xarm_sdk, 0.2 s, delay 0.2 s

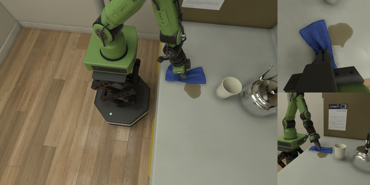R 401 -96 22, 44 -3 -90, -6 -100 0, 7. Camera 215 -497 706, -4 37 -93, 99 12 0
arm.set_servo_cartesian([400.8, -96.4, 21.5, 179.9, -26.3, -3.2])
arm.set_gripper_position(61)

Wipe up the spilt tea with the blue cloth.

arm.set_servo_cartesian([399.0, -156.4, 18.5, 179.7, -26.1, -3.2])
arm.set_gripper_position(49)
